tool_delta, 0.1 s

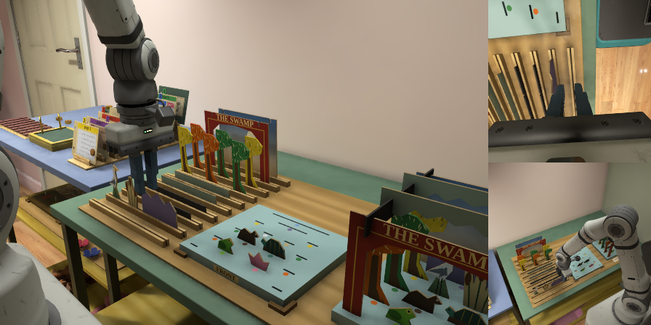R -183 297 707, 0 100 1, -68 1 -73, 16. Base. Camera 411, 0 34 94, 100 1 0

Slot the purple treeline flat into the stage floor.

R485476496
